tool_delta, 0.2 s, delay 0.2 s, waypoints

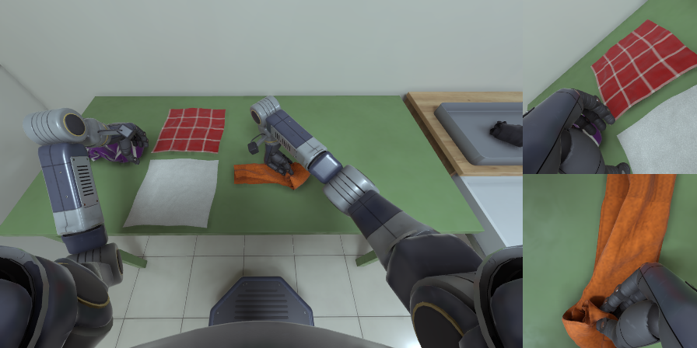R 94 582 396, 72 59 -38, -52 81 27, 0, tips 16 37 124, 20 53 126, 2 48 126, -13 47 122, -28 49 110. L -374 480 402, 0 100 0, 0 0 -100, 52, tips 15 -14 124, 21 -80 125, 4 -80 125, -13 -81 122, -27 -83 109. Base. Head 0 56. Camera 1411, 0 83 56, 100 0 0

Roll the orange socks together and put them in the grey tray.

R499498495499501500500t502519492i500492496m502499497r500508501l499507501 L501500501500500499501t500500500i500499499m500500499r500500500l500500500 B500500500
